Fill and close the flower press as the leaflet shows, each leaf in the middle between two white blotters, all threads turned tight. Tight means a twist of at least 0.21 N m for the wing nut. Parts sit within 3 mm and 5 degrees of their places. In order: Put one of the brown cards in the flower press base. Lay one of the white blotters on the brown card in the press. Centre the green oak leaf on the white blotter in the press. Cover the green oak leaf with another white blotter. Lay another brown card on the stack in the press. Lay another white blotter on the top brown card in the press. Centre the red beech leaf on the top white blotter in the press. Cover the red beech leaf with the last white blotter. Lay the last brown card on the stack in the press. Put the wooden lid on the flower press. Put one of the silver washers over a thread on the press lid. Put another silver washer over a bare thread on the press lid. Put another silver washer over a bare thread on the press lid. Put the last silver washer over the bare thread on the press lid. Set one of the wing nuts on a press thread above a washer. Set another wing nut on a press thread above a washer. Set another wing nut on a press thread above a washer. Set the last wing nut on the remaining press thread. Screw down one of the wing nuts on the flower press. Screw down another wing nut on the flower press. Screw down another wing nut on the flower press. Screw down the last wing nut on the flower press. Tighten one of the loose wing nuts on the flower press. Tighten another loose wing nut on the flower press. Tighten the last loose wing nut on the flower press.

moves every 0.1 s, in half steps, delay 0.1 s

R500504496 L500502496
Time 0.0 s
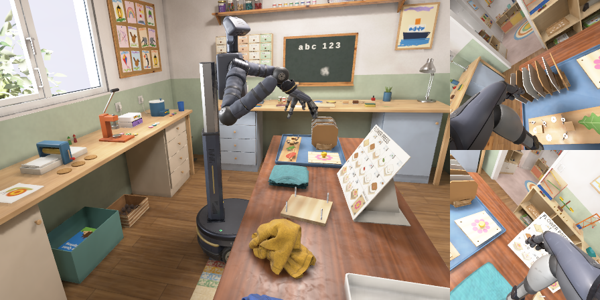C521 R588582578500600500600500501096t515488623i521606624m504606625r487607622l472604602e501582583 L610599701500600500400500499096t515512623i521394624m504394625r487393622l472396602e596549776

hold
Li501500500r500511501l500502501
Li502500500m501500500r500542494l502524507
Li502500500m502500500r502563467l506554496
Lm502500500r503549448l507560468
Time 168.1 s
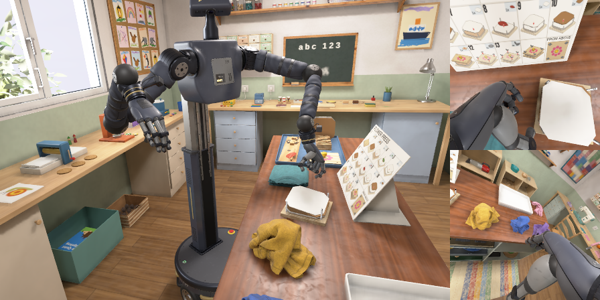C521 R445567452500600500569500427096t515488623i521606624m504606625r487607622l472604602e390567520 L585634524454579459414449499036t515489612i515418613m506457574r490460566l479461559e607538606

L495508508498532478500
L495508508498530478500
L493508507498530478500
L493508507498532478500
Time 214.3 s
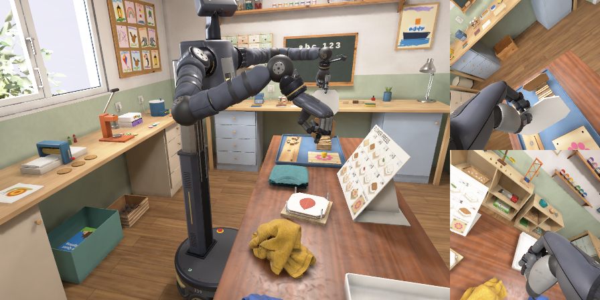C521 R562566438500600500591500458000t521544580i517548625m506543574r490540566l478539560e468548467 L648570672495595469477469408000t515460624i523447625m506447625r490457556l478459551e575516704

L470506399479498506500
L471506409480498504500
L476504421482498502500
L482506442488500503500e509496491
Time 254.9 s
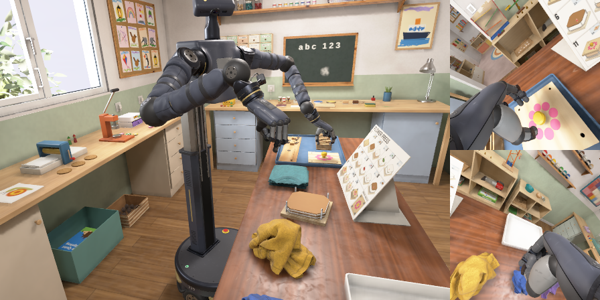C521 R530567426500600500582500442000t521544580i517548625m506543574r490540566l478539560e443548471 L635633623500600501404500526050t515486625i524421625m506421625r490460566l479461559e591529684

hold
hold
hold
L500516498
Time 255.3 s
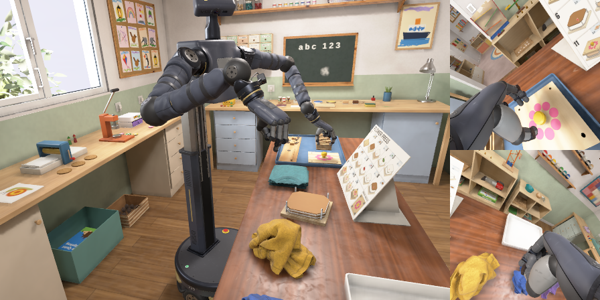C521 R530567427500600500582500442000t521544580i517548625m506543574r490540566l478539560e443548471 L635634623500600501404500526050t515486625i524421625m506421625r490460566l479461559e591529684

L502530500
L502534500
L502526500498500500500
L502516500
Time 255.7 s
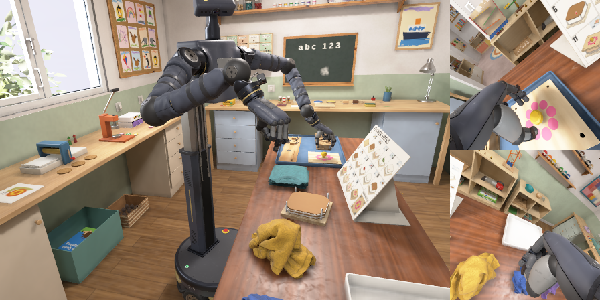C521 R531567427500600500582500442000t521544580i517548625m506543574r490540566l478539560e443548471 L635639623500600500404500527050t515486625i524421625m506421625r490460566l479461559e592532681

hold
hold
hold
L500516502
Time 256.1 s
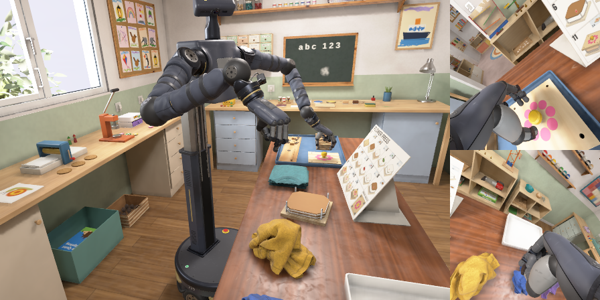C521 R530567427500600500582500442000t521544580i517548625m506543574r490540566l478539560e443548471 L635640623500600500404500526050t515486625i524421625m506421625r490460566l479461559e592533681

L502528502
L502534500
L502532500
L500530500
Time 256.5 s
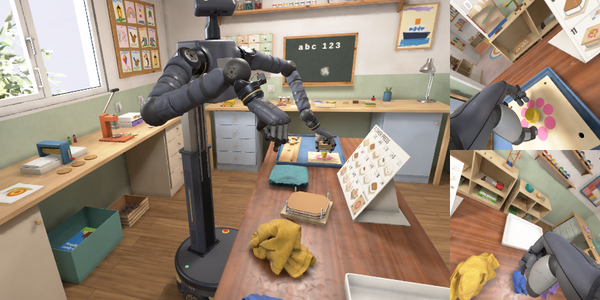C521 R531567427500600500582500442000t521544580i517548625m506543574r490540566l478539560e443548471 L635645623500600500404500526050t515486625i524421625m506421625r490460566l479461559e593536679

L500526500
L500516500
hold
hold
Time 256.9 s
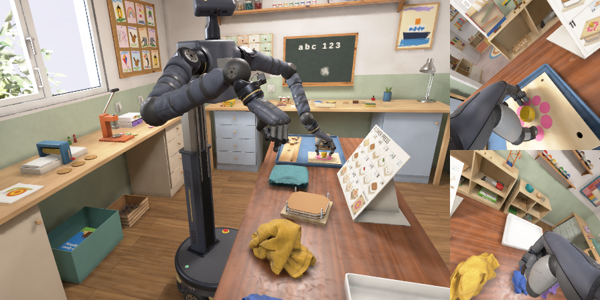C521 R531567427500600500582500442000t521544580i517548625m506543574r490540566l478539560e443548471 L635649623500600500404500526050t515486625i524421625m506421625r490460566l479461559e593539677

Lt500495500i500504500m500504500
Lt500487500i500512500m500512500
Lt500487500i500512500m500512500
Lt500488500i500512500m500512500
Lt500498499i500501499m500501499
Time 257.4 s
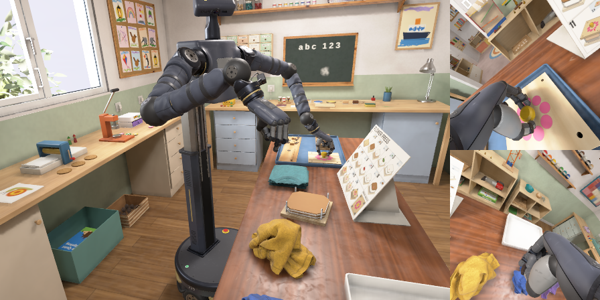C521 R530567427500600500582500442000t521544580i517548625m506543574r490540566l478539560e443548471 L635649623500600500404500526028t515475625i524432626m506432625r490460566l479461559e593539677

Lt501488496i499504498m500504497r500500498l500500499
Lt502477492i498509497m500509496r500500497l500500497
Lt502473490i498512496m499512495r500500497l501500497
Lt502475491r500500497
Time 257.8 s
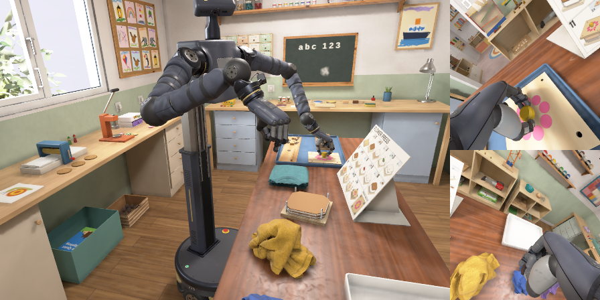C521 R531567427500600500582500442000t521544580i517548625m506543574r490540566l478539560e443548471 L635649623500600500404500526025t515472624i524433625m506432625r490460563l479461557e593539677

Lt502475491i498514496m499514495r500500497l501499498
Lr500500497l500500498
Lr500500497l500500498
L500500500r500499497l500500498
L500492500
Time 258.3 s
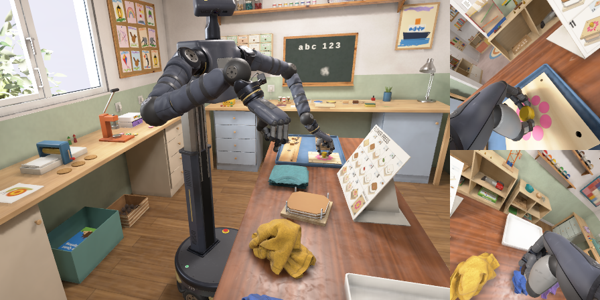C521 R531567427500600500582500442000t521544580i517548625m506543574r490540566l478539560e443548471 L635649623500600500404500526024t515472624i523434625m505433625r490460560l479461554e593539677

L500482500t503474491r500499498l500499498
L502474500
L500468502e501472512
L500458502r499499499l500499499
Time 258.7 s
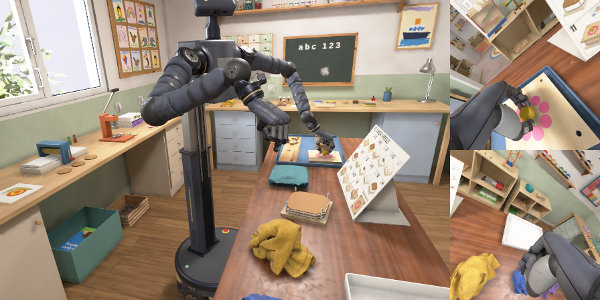C521 R531567427500600500582500442000t521544580i517548625m506543574r490540566l478539560e443548471 L635645623500600500404500526024t515472624i523434625m505433625r491459557l479460552e593535679

L500450500500500502500
L500456500
L500468500
L500484500
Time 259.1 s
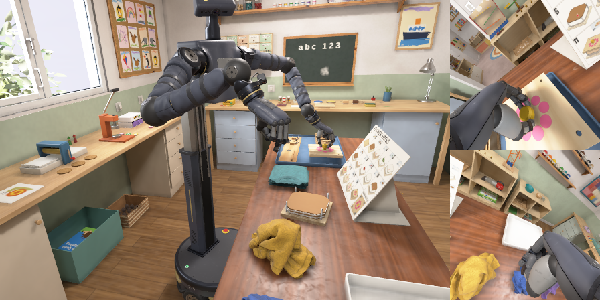C521 R531567427500600500582500442000t521544580i517548625m506543574r490540566l478539560e443548471 L635636623500600500404500526024t515472624i523434625m505433625r490458556l478459551e592530682

hold
hold
L490490477500502500500
L479480452500504500500
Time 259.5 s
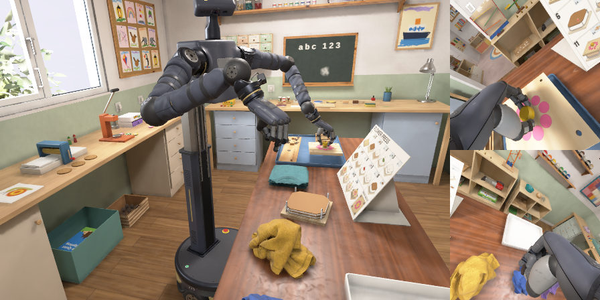C521 R531567427500600500582500442000t521544580i517548625m506543574r490540566l478539560e443548471 L635634623499600500404499526024t515472624i523434625m505433625r490458556l478459551e591529684

L467468426500506498500
L460462412500506498500e521496466
L457458403500506500500e526494456
L457458403500506500500t501475491m501513495r500499500e527498450
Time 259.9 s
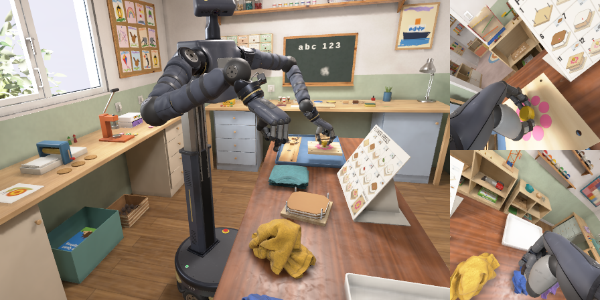C521 R531566427500600499582500442000t521544580i517548625m506543574r490540566l478539560e443548471 L629627610500600500405500530024t515472624i523434625m505433625r490458556l478459551e594529679

L457458403500506500500e527498446
L457458405500506500500e528496438
L457458403500508500500
L455460403500508500500
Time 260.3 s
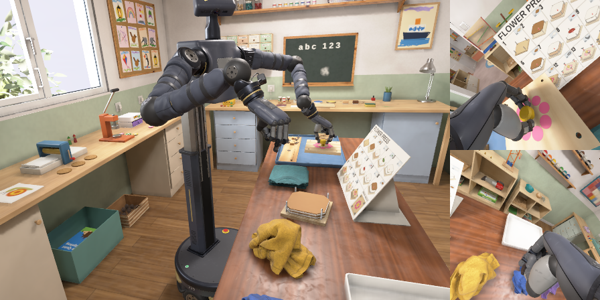C521 R531567427500600500582500442000t521544580i517548625m506543574r490540566l478539560e443548471 L620618589501600500406501534024t514472624i523434625m506433625r490457556l478459551e600529667

L455466401500506500500
L456476399500506500500e519502407
L454492399500508500500e514504399
L454506399500508500500e504516396
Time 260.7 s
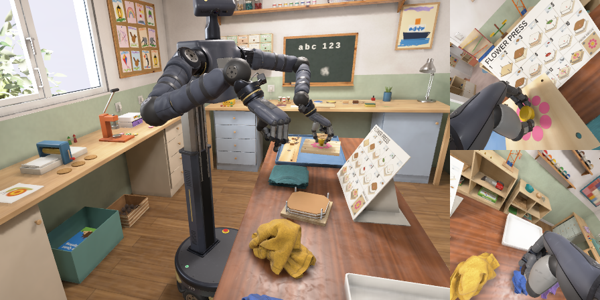C521 R531567427500600499582500442000t521544580i517548625m506543574r490540566l478539560e443548471 L610611568501600500408501539024t514472624i523434625m506433625r490457556l478459551e605530649

L454518399500506500500e496524397
L456522399498506500500e488526398
L456524399498508500500e480526400
L455524401500508500500e474524401
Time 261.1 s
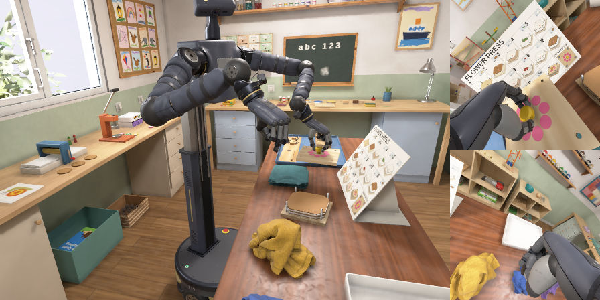C521 R531567427500600500582500442000t521544580i517548625m506543574r490540566l478539560e443548471 L600614546501600500410500543024t514472624i523434625m506433625r490457556l478459551e604535627

L453524401500506500500e465526402
L455524401498506500500t503474491e461524410
L457526407498506500500e454524413
L460530416498506498500e451524423
